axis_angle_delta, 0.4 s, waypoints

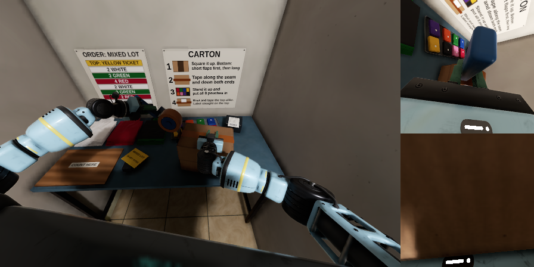R 607 25 205, 98 -5 -17, 6 100 0, 30. L 609 323 311, 75 -50 -44, -2 -68 73, 22. Base. Head 9 41. Camera 93 12 650, 74 11 -66, 15 -99 0

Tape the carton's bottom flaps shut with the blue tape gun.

right position: -0.1 -0.1 -0.9; rotation: -0.09 0.99 -0.07 1.6
left position: -0.1 -3.0 2.0; rotation: 1.00 -0.06 -0.08 7.9; gripper: 0.0
base: 0.0 0.0 0.0
head: 0.2 0.1
